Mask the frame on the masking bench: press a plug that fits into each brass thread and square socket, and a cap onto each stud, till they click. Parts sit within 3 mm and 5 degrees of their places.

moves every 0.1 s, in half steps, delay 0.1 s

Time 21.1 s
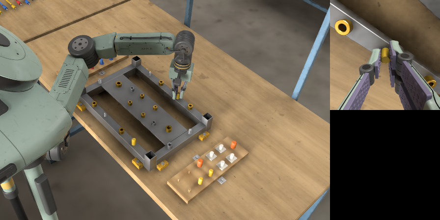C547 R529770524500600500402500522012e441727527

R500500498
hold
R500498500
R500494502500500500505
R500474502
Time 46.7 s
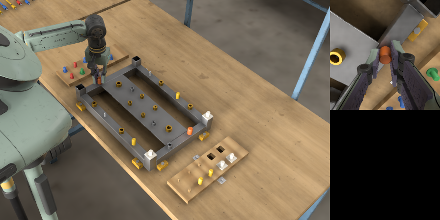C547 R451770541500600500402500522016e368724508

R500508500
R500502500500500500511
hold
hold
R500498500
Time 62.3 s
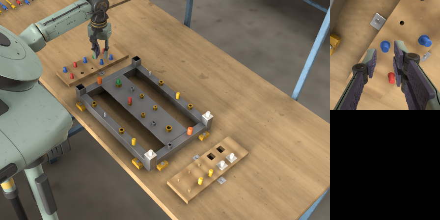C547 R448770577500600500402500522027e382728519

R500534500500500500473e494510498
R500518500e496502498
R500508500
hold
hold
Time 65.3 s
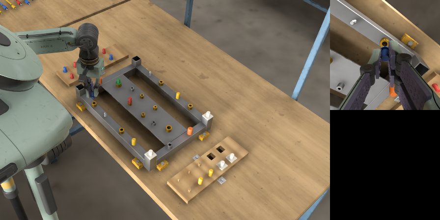C547 R449758509500600500402500522010e361716498

R500546500
R500538500
R500534500
R500530500e496508500
R500524500
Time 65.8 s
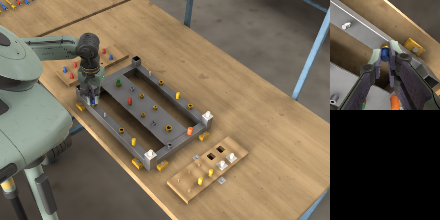C547 R449768509500600500402501522010e360720499

hold
hold
R498510500
R498502500500500502512
R500500500
hold
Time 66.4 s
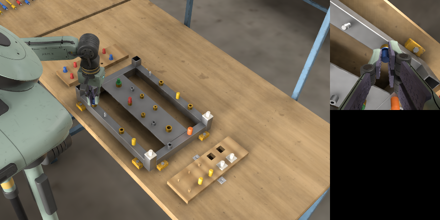C547 R449768509500600500402500522010e360720499

R500498500
R500494500500500500505
R500476500
R496456504
R484454523
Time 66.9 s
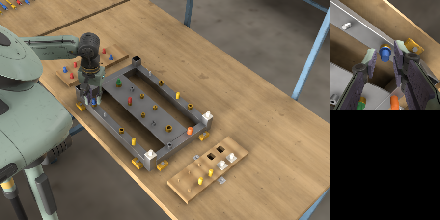C547 R449766509500600500402500522027e360719499

R470464548e487502487
R455484570e477516484
R446502578e477522484
R444512583500500500500e478502474
R444512585e482494475
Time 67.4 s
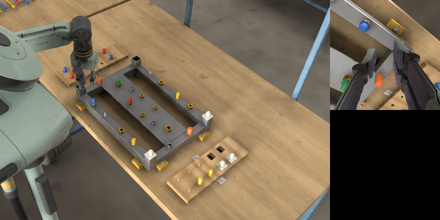C547 R440759522500600500402500522027e357720496

R442512585e489504487
R444514585e492518499
R446516582e496518504
R451518572
R462526557
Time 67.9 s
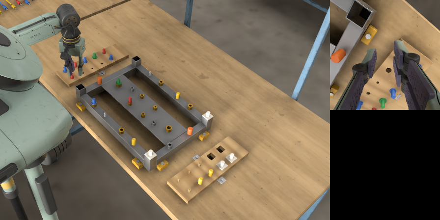C547 R426762543500600499402501522027e354722493

R477530538
R488520521
hold
R500500500
hold
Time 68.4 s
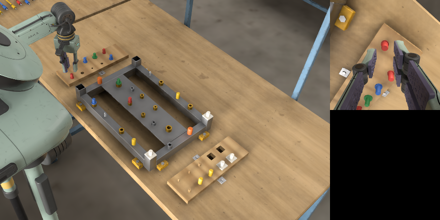C547 R420767552500600500402500522027e354726495

R502504500
R500522498
R500542498
R500546500e494518498
R500536500500500500474
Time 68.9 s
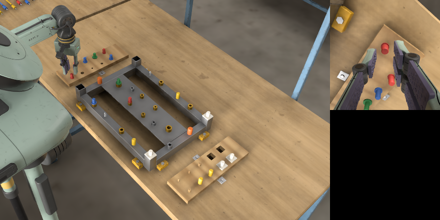C547 R420771552500600500402500522027e353729495

R500518500
R500508500
hold
hold
hold
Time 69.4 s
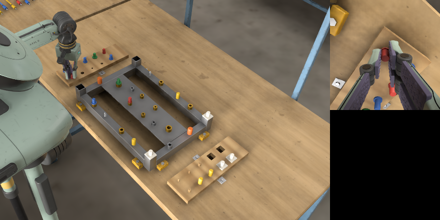C547 R420776552500600500402500522011e352731495

hold
hold
R500476500
R502450500
R516428495e516458505
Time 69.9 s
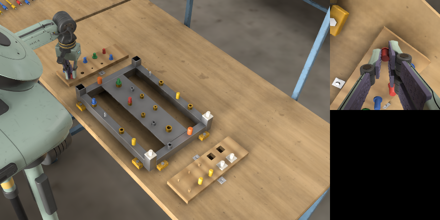C547 R420773552500600500402500522010e353729495

R535422485e523454510
R564434475e534454521
R588456465e543462531
R603478460e549468538
R609488457e553472540
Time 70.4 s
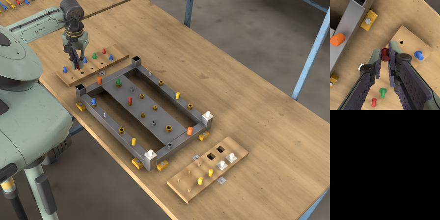C547 R432758547500600500402500522010e359719499

R607496458e557474542
R605498458e561476539
R605500458e567478539
R609500457e575476538
R609498457e581482540
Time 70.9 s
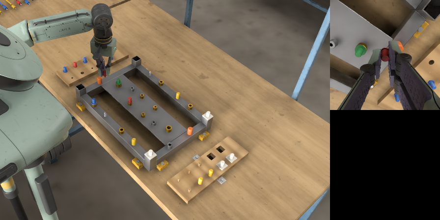C547 R460757536499600500402499522010e375712509

R607498458e586506549
R603500460e588514547
R595502462e583502534
R576506470e568492519
R552512478e545496511
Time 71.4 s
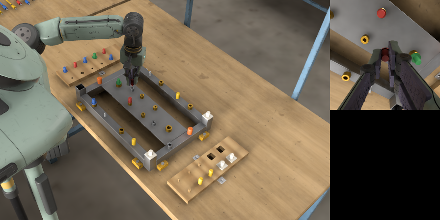C547 R489757525499600500402499522010e402710520

R529510490
hold
hold
hold
hold
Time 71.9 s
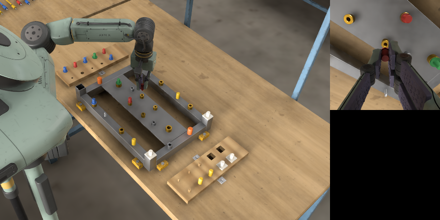C547 R494758523500600500402500522010e405710521

R500520500
R500540500
R500546500
R498538500
R498534500
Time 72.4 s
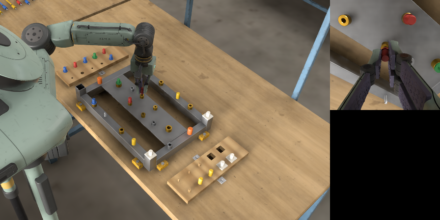C547 R494764523500600500402500522010e404713523

R500532500
R500526500e500504502
hold
hold
hold
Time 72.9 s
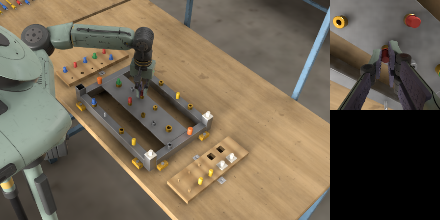C547 R494768523501600500402501522009e404714523

R498512502
R498502502500500502512
R498500502
R498500502500500500500
hold
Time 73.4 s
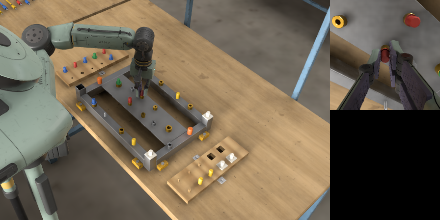C547 R494768523500600500402500522016e404714523

hold
hold
R500496498500500500505
R500474500
R498452506
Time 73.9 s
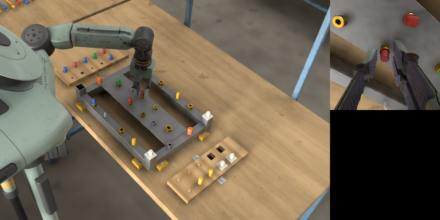C547 R494767523500600500402500522027e403715523

R482450531
R465468561e473494490
R450490584e465506493
R445506595e466518497
R443512599e470524500
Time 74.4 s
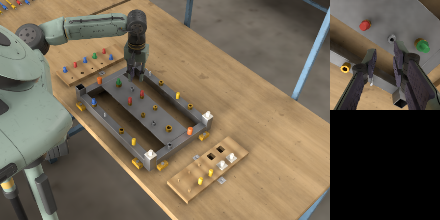C547 R486759536500600500402500522027e399713521

R441512599e474522500
R441512597e480518500
R443514599e486518501
R443514599e492514503
R441514599
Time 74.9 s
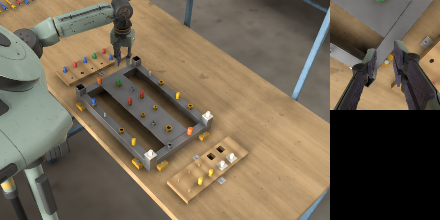C547 R471762562500600499402501522027e393719521

R443512595
R447514590
R460518573
R472520550e506510506
R486514527e504500502
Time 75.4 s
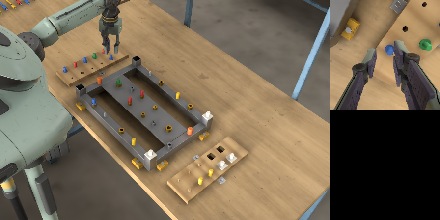C547 R458766584501600499402501522027e394724523

hold
hold
hold
R502522500
R502542500
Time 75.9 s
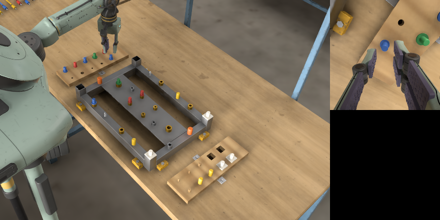C547 R457767586500600500402500522027e394724523

R502548500
R502536500500500500474
R500520498
hold
R500502500
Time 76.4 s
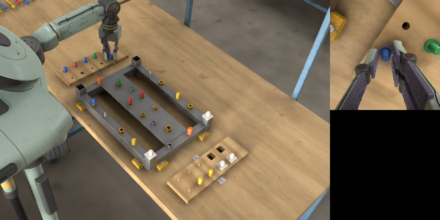C547 R457776585500600500403500522017e393729524

hold
hold
hold
hold
R500478500
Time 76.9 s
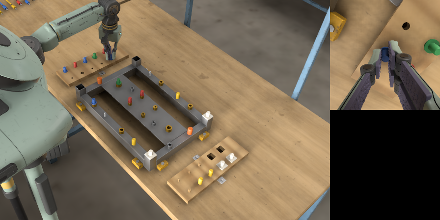C547 R458776585500600500402500522010e393729524

R502454500e510474497
R510432493e516460495
R521428482
R544436467
R562450451
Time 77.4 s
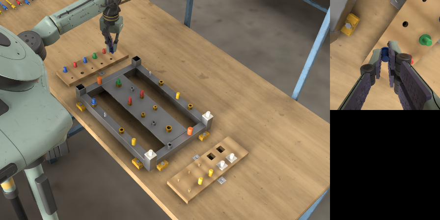C547 R460763583500600500402500522010e395722523

R576470442e532476502
R582482439e534480503
R581494437e537488505
R579498438e537492505
R581498437e543492507
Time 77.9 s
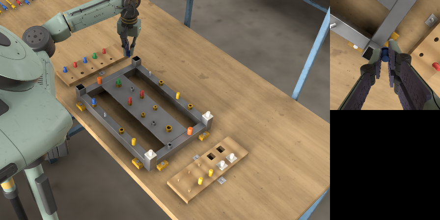C547 R480757568500600500402500522010e403717524

R583498437e547492506
R581498437e550492504
R581498437e552492502
R578498442e554494502
R572500444e552496502
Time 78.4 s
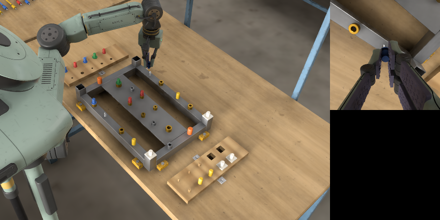C547 R503756550500600500402500522010e419714525

R557508455e542500501
R542512467e530504502
R521510484e514502501
R508504493
hold
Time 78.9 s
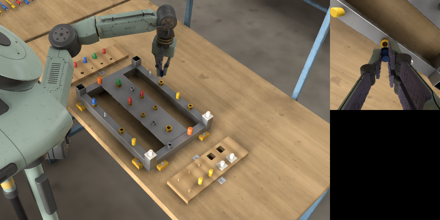C547 R513758543500600500402500522010e426714525

hold
R500522500
R500542500
R500550500
R500540500
